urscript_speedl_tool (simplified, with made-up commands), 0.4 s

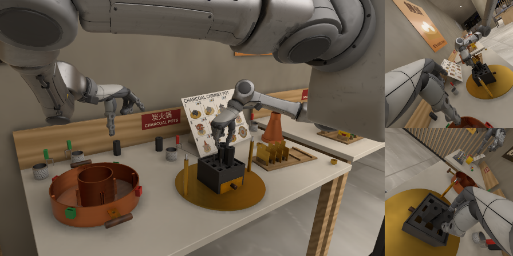R 133 421 979, 1 100 0, -83 0 -56, 15, tips 15 28 134, 16 70 135, 7 49 67, -11 47 60. L -186 258 776, 25 90 35, -53 43 -73, 82, tips 9 12 132, 19 -113 134, 5 -59 110, -13 -62 116. Base. Camera 577, 1 34 94, 100 -3 0

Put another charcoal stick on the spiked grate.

right: speedl(in_tool([0.000, 0.000, 0.000, 0.00, 0.00, 0.00]), a=5)
right: rq_move(254)
right: set_thumb([0.000, 0.000, 0.000])
right: set_index([0.000, 0.000, 0.000])
right: set_middle([0.000, 0.000, 0.000])
right: set_ring([0.000, 0.000, 0.000])
left: speedl(in_tool([0.000, 0.000, 0.000, 0.00, 0.00, 0.00]), a=5)
left: rq_move(74)
left: set_thumb([0.001, -0.003, 0.000])
left: set_index([0.000, 0.000, 0.000])
left: set_middle([0.001, 0.006, -0.023])
left: set_ring([0.003, 0.009, -0.047])
set_base([0.000, 0.000, 0.000])
